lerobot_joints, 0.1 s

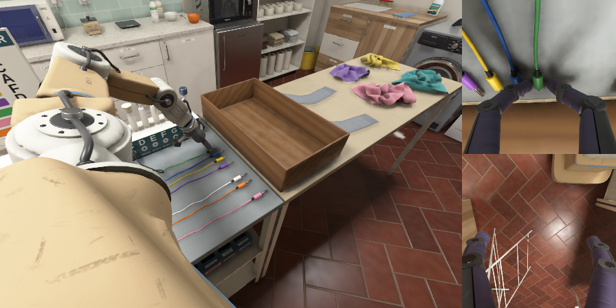R joints -29 146 23 111 -52 35 60, 366 -367 252, 0 0 -100, 0 100 0, 126, tips 0 -74 146, 0 74 147. L joints 74 88 -109 82 -27 7 -4, 353 625 23, 46 -2 -89, 4 100 0, 19, tips 0 19 146, 0 -17 146. Torso joints 536. Base. Head 55 44. Camera 65 69 589, 41 59 -70, 82 -57 0
{"right_j1.pos": -29.0, "right_j2.pos": 145.8, "right_j3.pos": 22.7, "right_j4.pos": 111.0, "right_j5.pos": -51.6, "right_j6.pos": 35.0, "right_j7.pos": 59.9, "right_grip.pos": 100, "right_thumb_x.pos": 0.0, "right_thumb_y.pos": -74.4, "right_thumb_z.pos": 146.1, "right_index_x.pos": 0.0, "right_index_y.pos": 73.6, "right_index_z.pos": 146.7, "left_j1.pos": 74.3, "left_j2.pos": 88.3, "left_j3.pos": -109.4, "left_j4.pos": 81.9, "left_j5.pos": -27.0, "left_j6.pos": 7.2, "left_j7.pos": -4.4, "left_grip.pos": 15, "left_thumb_x.pos": 0.0, "left_thumb_y.pos": 19.1, "left_thumb_z.pos": 146.0, "left_index_x.pos": 0.0, "left_index_y.pos": -16.7, "left_index_z.pos": 145.8, "t1.pos": 535.9, "forward.pos": 0.0, "left.pos": 0.0, "turn_left.pos": 0.0, "pan.pos": 55.1, "tilt.pos": 44.0}

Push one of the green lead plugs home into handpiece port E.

{"right_j1.pos": -29.0, "right_j2.pos": 145.7, "right_j3.pos": 22.7, "right_j4.pos": 111.0, "right_j5.pos": -51.6, "right_j6.pos": 34.9, "right_j7.pos": 59.9, "right_grip.pos": 100, "right_thumb_x.pos": 0.0, "right_thumb_y.pos": -74.4, "right_thumb_z.pos": 146.1, "right_index_x.pos": 0.0, "right_index_y.pos": 73.6, "right_index_z.pos": 146.8, "left_j1.pos": 72.6, "left_j2.pos": 87.4, "left_j3.pos": -110.3, "left_j4.pos": 81.1, "left_j5.pos": -24.3, "left_j6.pos": 7.3, "left_j7.pos": -3.8, "left_grip.pos": 16, "left_thumb_x.pos": 0.0, "left_thumb_y.pos": 18.8, "left_thumb_z.pos": 146.6, "left_index_x.pos": 0.0, "left_index_y.pos": -18.8, "left_index_z.pos": 146.7, "t1.pos": 535.9, "forward.pos": 0.2, "left.pos": 0.0, "turn_left.pos": 0.0, "pan.pos": 54.9, "tilt.pos": 43.9}
